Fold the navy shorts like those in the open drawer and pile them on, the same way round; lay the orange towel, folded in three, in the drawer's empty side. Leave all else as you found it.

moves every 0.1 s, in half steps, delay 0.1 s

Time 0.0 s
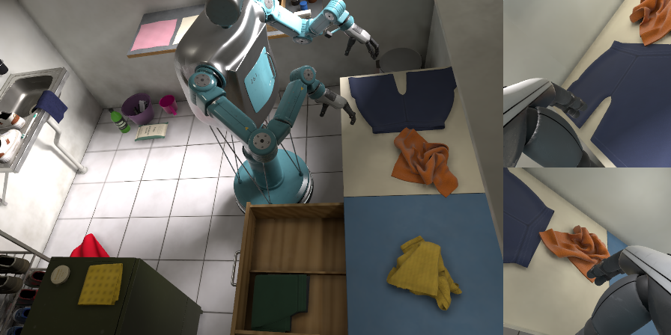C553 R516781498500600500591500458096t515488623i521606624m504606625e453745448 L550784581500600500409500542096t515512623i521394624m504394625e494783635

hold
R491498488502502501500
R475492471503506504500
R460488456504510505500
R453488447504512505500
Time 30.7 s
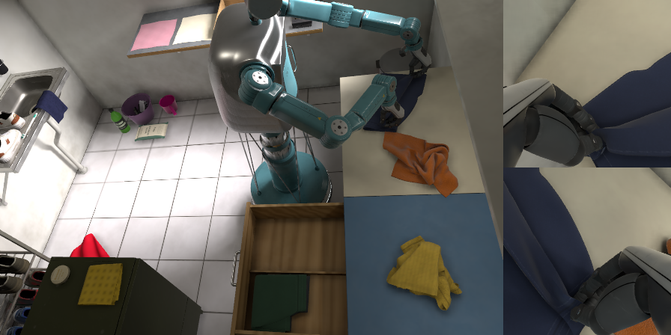C553 R563819515459590512586543474001t516540623i522555625m505556625e511759462 L604819576467594510410465527000t517457623i521443625m504446624e533750606

R498500499498500492500t500511496i499493497m500498499 L500500500498500495500t500493497i499508497m500500499
R498500499498500492500t499497500i500502500m499502500 L500500500497500494500t498506501i499500500m500496501
R500500500498500492500t499492501i500507500m499507500 L502500501498500492500t498512501i499494500m500492501
R500500500496500491500t499494501i500503500m499503500 L500500500499500493500t498509501i499497500m500495501
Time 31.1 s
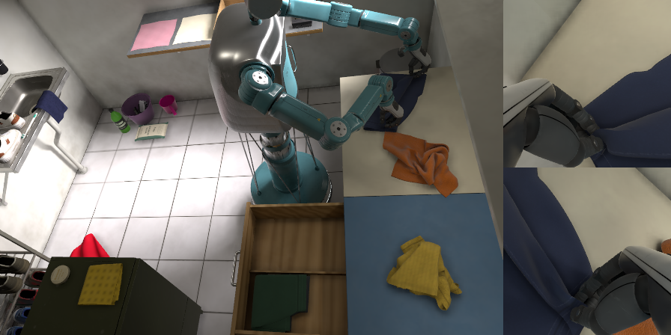C553 R563819515465593511589537473007t515537624i521558625m504558625e510760461 L604819576472595509409470528005t516462624i521442625m504442625e533753611

R499498502496500491500t500490501i500508500m500507501 L500500500498498495500t498513501i500492500m500492501
R497498501499500490500t500496500i500503500m500502500 L501500498497500494500t500504500i500497500m500497500
R498500499497500489500t500493500i500507500m500507500 L500500500497500494500t500507500i500493500m500493500
R500500500497500489500t500499500i500501500m500502500 L500500500498500492500t501501500i500498500m500498500
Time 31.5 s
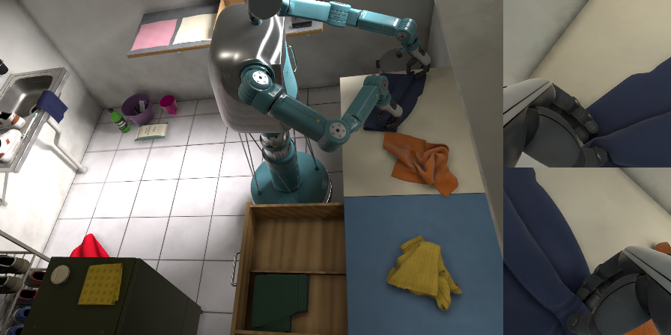C553 R563819515471595509591531472019t515529625i521564625m504563625e509760460 L604819576476597507407474528020t515471624i521436625m504436625e532754614

R500500500497500489500t500494500i500506500m500507500 L500500500498500492500t500506500i500493500m500494500e498502521
R500500500497500489500t500498500i500502500m500502500 L499500497498500492500t500502500i500497500m500498500
R498500499497500489500t500493500i500507500m500507500 L501498498497500494500t500507500i500493500m500493500
R498500499498500492500t500498500i500501500m500501500 L500500500497500494500t500502500i500498500m500498500
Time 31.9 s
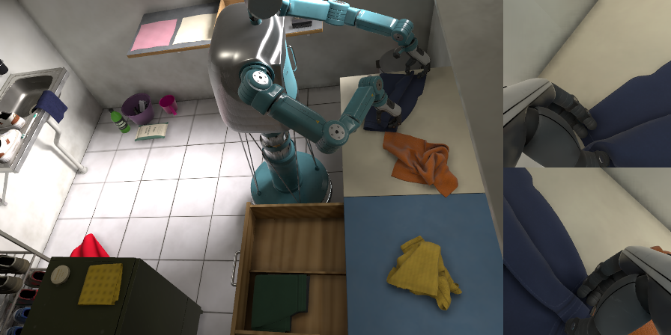C553 R564819515479597507593522472029t515525625i521569625m504569625e508761459 L605819576481598506406481528030t515476624i521431625m504431625e531755619

R500500500498498492500t500494500i500506500m500506500e500496496 L502500501498500492500t500507500i500493500m500493500
R499500502499500490500t500498500i500501500m500501500 L500500500499500493500t500502500i500498500m500498500
R500500500497500489500t500493500i500507500m500507500 L500500500498500495500t500507500i500493500m500493500
R498500499498500492500t500498500i500501500m500501500 L500500500498500495500t500502500i500498500m500499500
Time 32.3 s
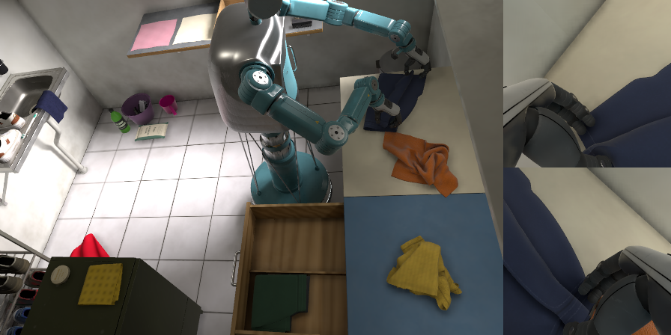C553 R564819515485599505595515472038t515520625i521573625m504573625e507761458 L605819576486599504405486528040t515481624i521425625m504425625e530757622

R500500500497500494500t500494500i500506500m500506500 L500500500498500495500t500507500i500493500m500494500
R500500500497500494500t501494500i500506500m500506500 L500500500498500495500m500495500
hold
hold
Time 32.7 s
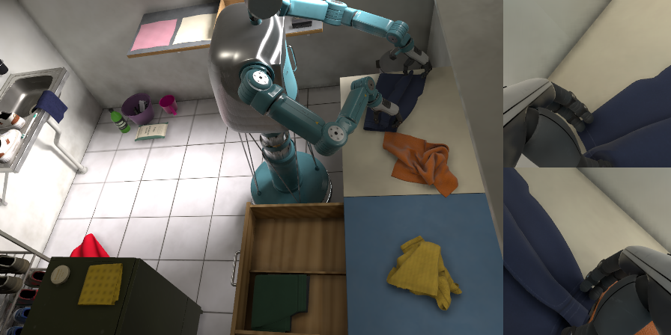C553 R564819515491600503595510472053t515513625i521581625m504581625e507761458 L605819576490599503405490528054t514487624i521418625m504418626e529758624

hold
Rt500499500
R500500500
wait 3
R499500502500500496500 L498492499499500497500
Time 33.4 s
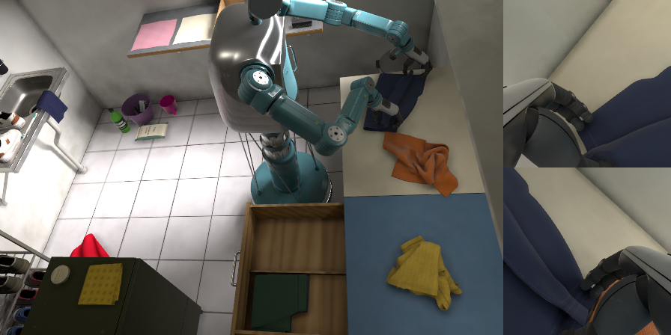C553 R564819515490600503595510471056t515511625i521582625m504582625e507761458 L605819576490599503405490528055t514488624i521418625m504418626e529758624

R500500504498500492500 L498484499498500495500
R499500506497500489500 L496480500498500492500
R498498508497500489500 L494482499498500492500
R497500505497500489500 L492486498498500492500
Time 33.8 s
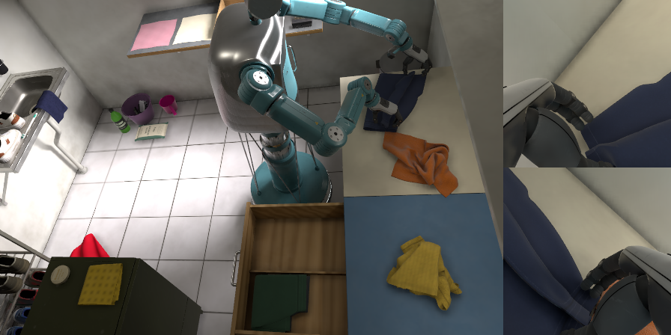C553 R564819516497600501596503471056t515511625i521582625m504582625e506762458 L605816575495600502404495528055t514488624i521418625m504418626e528758627

R499502506497500489500 L490490497496500491500
R499500506498500487500 L481496497496500486500
R498500508496500486500 L473500495495500484500
R498500508496500486500 L463502493494502481500
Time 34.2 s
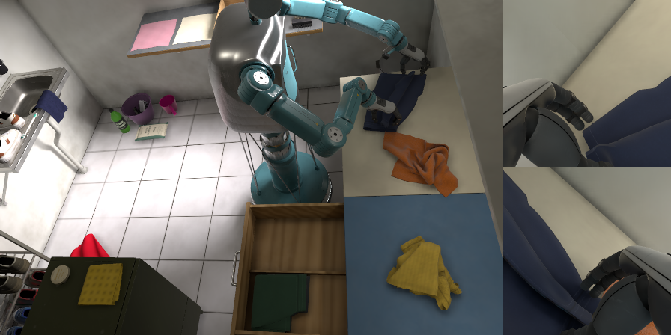C553 R564819517507600498596493471056t515511625i521582625m504582625e505764459 L601814574505600499404505528055t515488624i521418625m504418626e524762634

R499500506496500486500 L458502493493502480500
R499498506498500487500 L463504493493500483500
R498500508497500489500 L472506494494500485500
R498500508497500489500 L481510494497500489500
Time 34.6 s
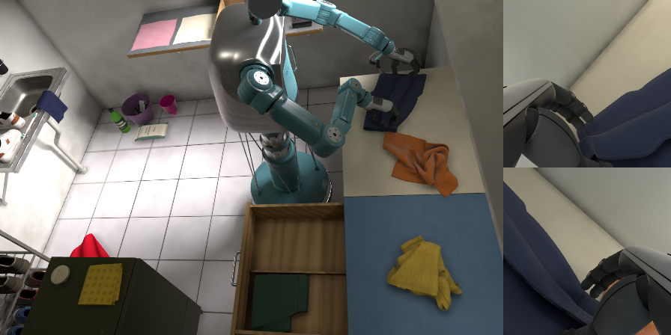C553 R564818518515599496595485472056t515511625i521582625m504582625e505766460 L595814573517598495406518528055t515488624i521418625m504418626e518766639

R499500506497500489500 L486514497498500492500
R500500504497500489500e503500504 L492518498498500495500
R500500504496500491500 L496518500500500496500
R501500503 L498512499499500497500
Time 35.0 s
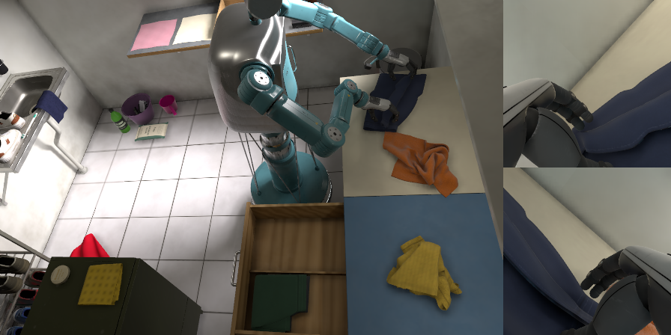C553 R564818520523597494593476472056t515511625i521582625m504582625e505767461 L592817572523597493407524528055t515488624i521418625m504418626e515770641

L498504499
hold
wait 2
R504500500 L507500499
R508500498 L514500496
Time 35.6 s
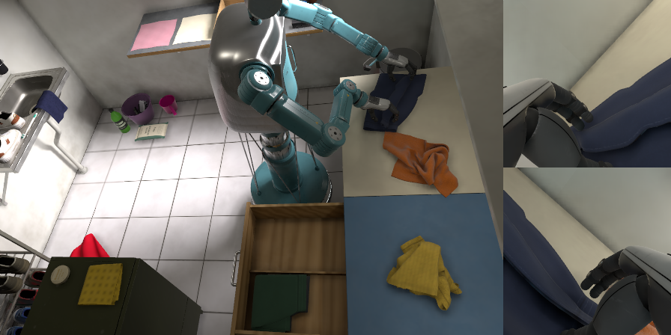C553 R564819520524597493593475472056t515511625i521582625m504582625e505767462 L592818572524597492407525528055t515488624i521418625m504418626e514771641

R511500497 L517500493
R512500495 L517500493
R514500496 L518500496
R514500496 L518500496
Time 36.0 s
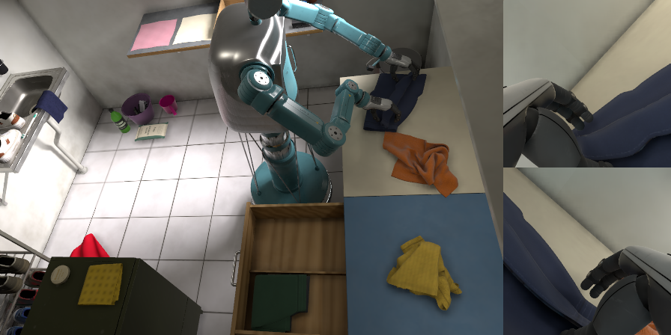C553 R567819519524597493593475472056t515511625i521582625m504582625e505766462 L596818571523597493407525528055t515488624i521418625m504418626e516770638

R514500496 L519500494
R515500494 L522500494
R516500495 L522500494e515490485
R518498496 L522500494e516490484
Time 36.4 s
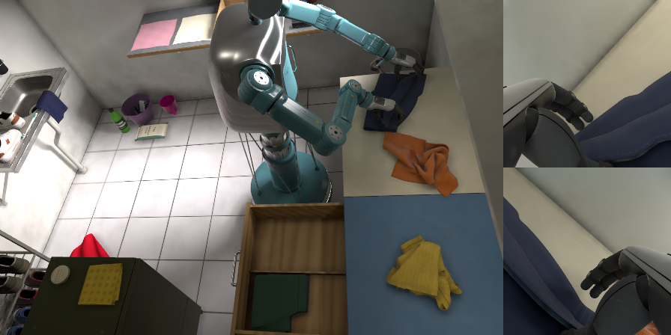C553 R569819518524597493593475472056t515511625i521582625m504582625e506766462 L599818570523597492407525528055t515488624i521418625m504418626e518770635

R519498494 L522500494e514492483
R517500493 L522500494
R516500495 L523498492
R517500493 L523500492
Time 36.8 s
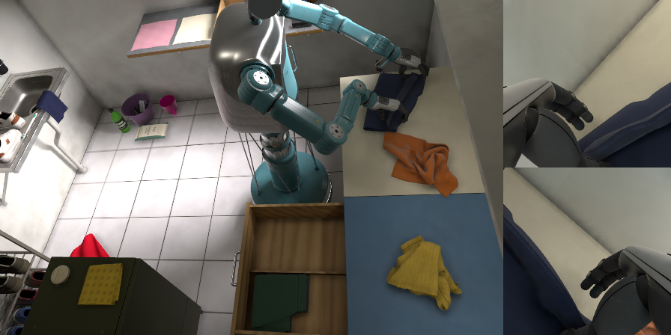C553 R573819517524597493593475472056t515511625i521582625m504582625e507765462 L605818568523597492407525528055t515488624i521418625m504418626e521767631

R519500494 L522500494503500499500
R519500494 L523500495
R520500493 L523500492
R520498493 L522500494
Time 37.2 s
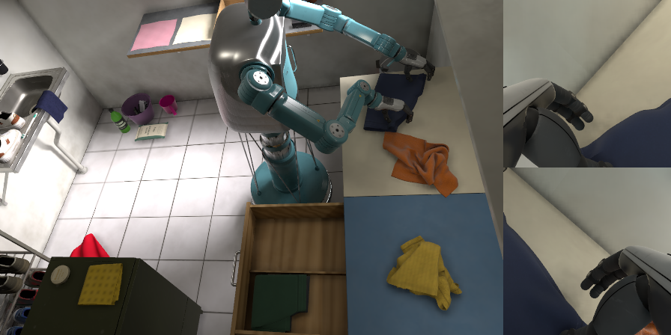C553 R577819516523597493593475472056t515511625i521582625m504582625e508764463 L610819567524597494407524528055t515488624i521418625m504418626e524766626

R520498493 L522498494
R519498494 L522498494
R519500494e508492502 L522498494
R519498494501500498500e508492502 L522498494498500499500
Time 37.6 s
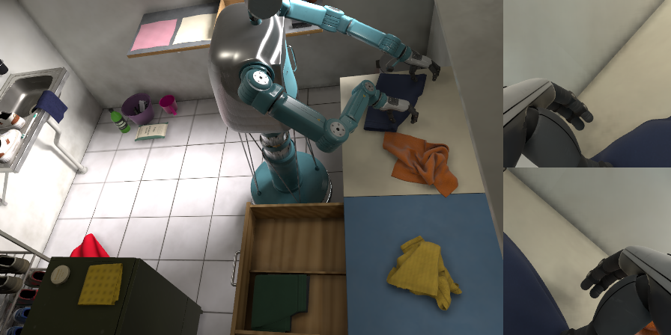C553 R582818514524597493593475472056t515511625i521582625m504582625e509763463 L614818565523597493407524528055t515488624i521418625m504418626e526764621

R516498495e505494503 L519498494
R515496497499500497500 L519496494499500497500
R514494496 L519494494
R514492496499500497500 L517492493499500497500
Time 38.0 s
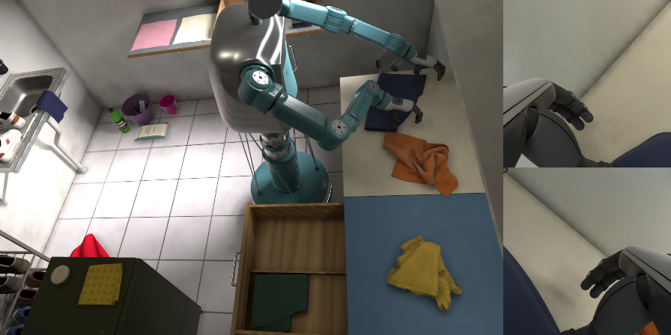C553 R585818513525597493593474472056t515511625i521582625m504582625e510762464 L618818564525597493408526528055t515488624i521418625m504418626e528762617

R514492496499500497500 L516492495499500497500
R511492497499500497500 L514492496499500497500
L508494498
R503498499
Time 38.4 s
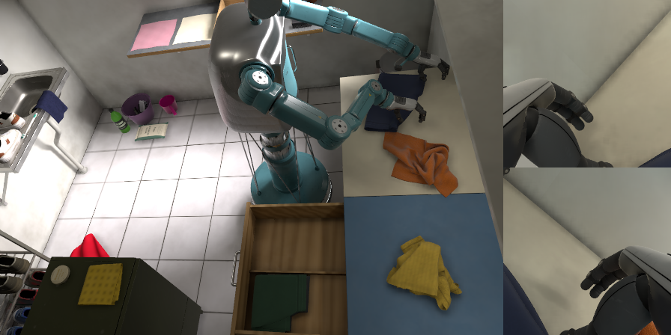C553 R588816512526596492592472472056t515511625i521582625m504582625e510761464 L622816563526596492408527528055t515488624i521418625m504418626e529760614

hold
L500502500
hold
hold
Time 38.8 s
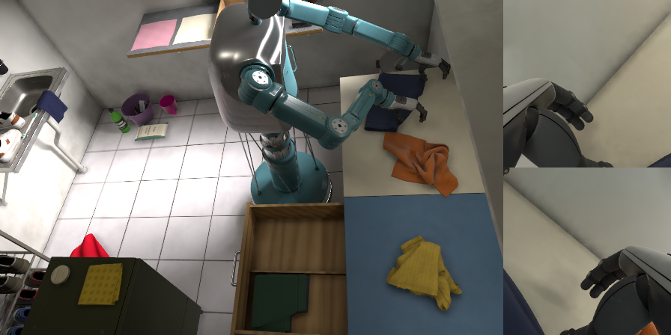C553 R588816512526596492592472472056t515511625i521582625m504582625e510761464 L622816563526596492408527528055t515488624i521418625m504418626e529760614

R493488496501496503500 L495488497500506500500
R488476493500490504500 L489476494501512503500
R485470490500486504500 L486470492503516504500
R483470489502486505500 L484470491503518504500i500501500m500501500
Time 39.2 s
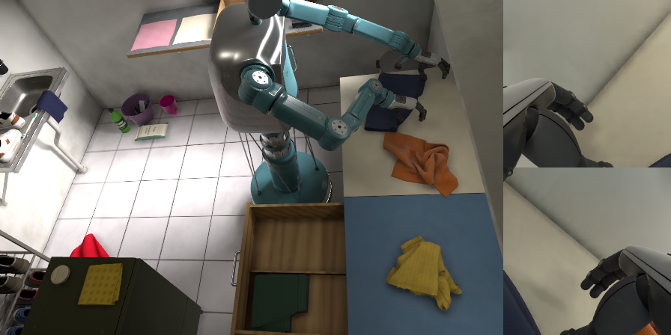C553 R587813512525597493593474475056t515511625i521582625m504582625e510760461 L621814562525596491409526532055t515488624i521418625m504418626e529760616

R483466489501486507500 L484470491503518504500
R482464488501486507500 L482468490503518504500t501499500
R480464487501484507500e493468462 L479468489502520505500
R480464487501484507500 L478466486502520505500
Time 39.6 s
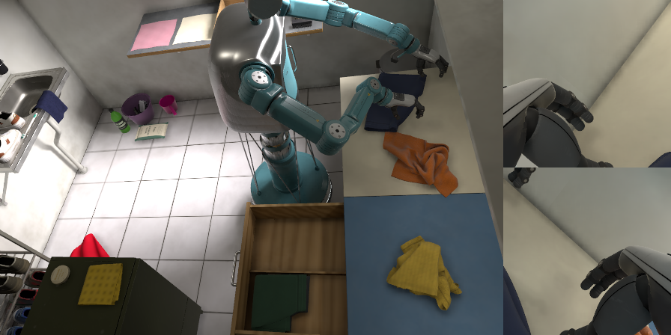C553 R583806510522598496596478485056t515511625i521582625m504582625e508755454 L617807560522597491413524544055t515488624i521419625m504418626e530757621

R478466486500484509500 L478468486503520506500
R478464486501482510500 L477468483503522506500t500499500e509474512
R478462486501482510500 L474470481502522505500i500501500m500501500e508476511
R476464485501482507500 L474472481502522505500
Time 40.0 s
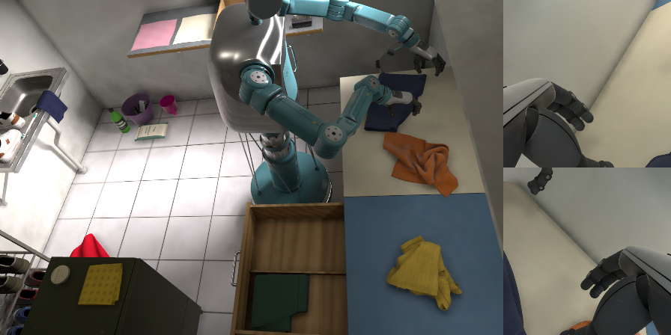C553 R577798506515599499599485499056t515511625i521582625m504582625e505747444 L611800557516598490422519559054t515487624i521419625m504418626e532751625

R475464484501482507500 L472474480504524505500
R474466481501482507500 L470476479504524505500t500499500
R473464483499480506500 L468478478503528504500i500501500m500501500
R471466482497476505500t500501500i500499500 L467478477504530502500
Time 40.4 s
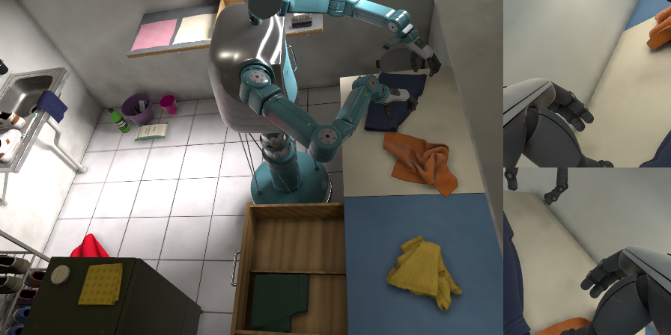C553 R572791503511599501599489511056t515511625i521582625m504582625e501743439 L606795553511599490431515571052t515487624i521419625m504419626e533749626

R471466482498476504500 L466478475504532502500t500496500i500503500m500502500
R469466481500478504500 L465478472504532502500t499500500i500501500m500501500
R469466481500476504500m500499500 L463480471505532503500t500499500
R469468481499476502500 L462480470505532503500m500501500
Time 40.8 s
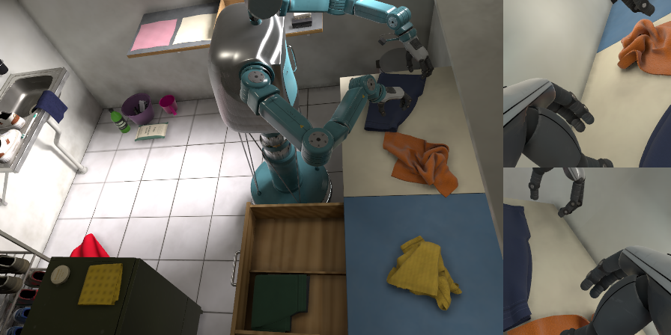C553 R565783499508600502595492530055t515512625i521581625m504582625e494735431 L597790547507599491451512587049t515485624i521421625m504421626e534746624

R470468479499478502500t500501500 L462480470504530500500
R468468480498478504500 L461482467504530500500i500501500
R468470480498476504500 L459484466504530502500
R468472478498476504500 L459486466505530503500m500501500
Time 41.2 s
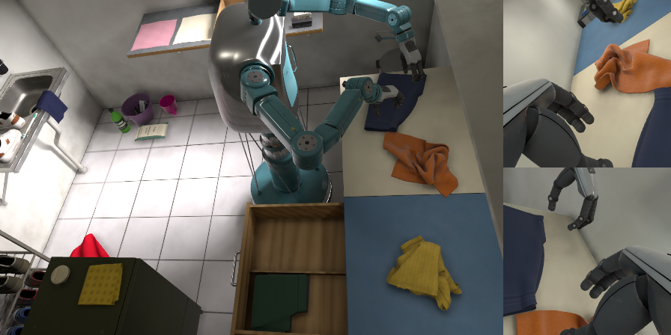C553 R559777495506600501590494544054t515512625i521581625m504581625e488732427 L590786541506600493470509595048t515485624i521421625m504422626e535745621

R470472479498478504500t500501500i500499500m500499500 L457486465505530503500t500499500
R469472481500480504500t499500500 L457486465504530502500t500500501
R469474481500480504500t500504500i500497500m500498500 L459488466504528502500t500499500i500501500
R468476478498480504500t500501500i500499500m500499500 L460490465504528502500
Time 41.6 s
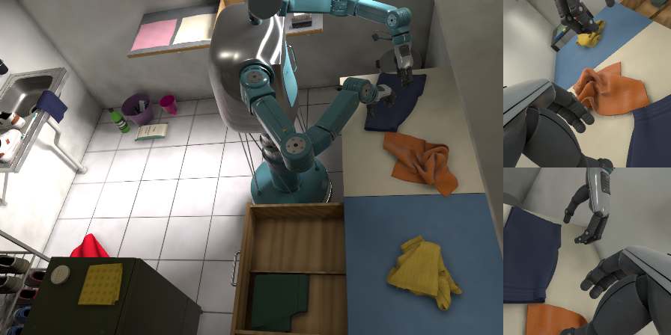C553 R552771491504600501581496558053t515513625i521581625m504581625e482728423 L581783534503600495492505600047t515484624i521422625m504422626e536743616

R470478479499480502500 L460492465504526500500e505486471
R472478480499480502500 L460492465504526500500t500499500m500501500
R471478482498482504500 L461492467504524502500i500501500
R471480482498484504500 L461494467504524502500
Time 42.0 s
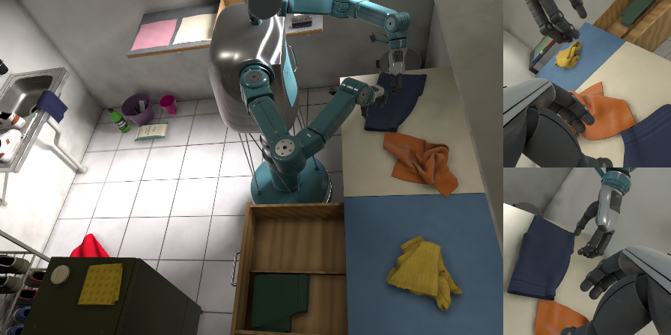C553 R545765486502600501570498571050t515514625i521579625m504580625e474725420 L571781526501600498514502599045t515483624i521423625m504423626e536741607

R473482483499484502500 L463496468504522502500
R476484485499484502500 L465498472502520501500
R487492491 L479498484502512501500
hold
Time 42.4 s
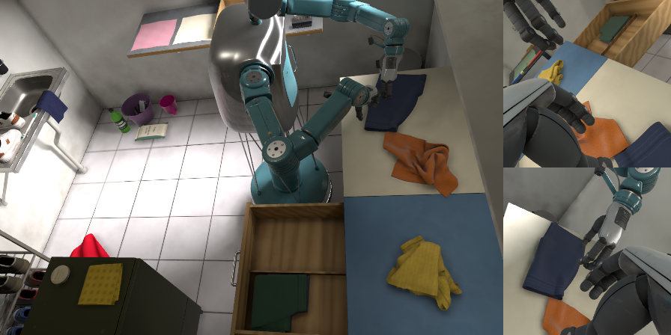C553 R539762483501600500563499578050t515514625i521579625m504580625e470724419 L564780520500600500528500596044t515483624i521423625m504423626e536740602

R500500500
hold
L501502498
R501508498e503508499 L501510498e499518497
